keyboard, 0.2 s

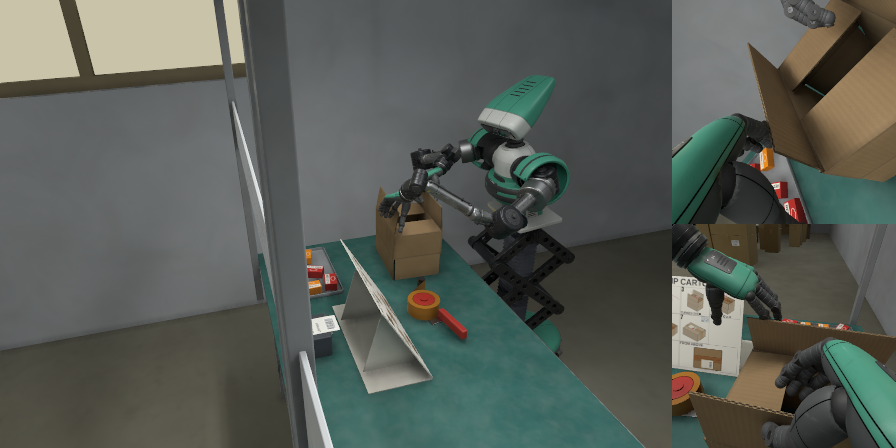R 313 749 1658, -4 79 -61, -99 -13 -10, 37, tips 15 20 125, 21 71 126, 4 71 126, -12 72 121, -27 74 109. L 172 765 1517, -27 96 -5, 24 1 -97, 96, tips 15 13 123, 20 -106 124, 4 -106 125, -12 -107 121, -28 -104 102. Base. Camera 1021, -2 45 89, 100 5 0

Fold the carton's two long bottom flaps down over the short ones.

R> a16 f3 s2 k2 e1 j1 x12 L> d15 f4 w3 i1 l4
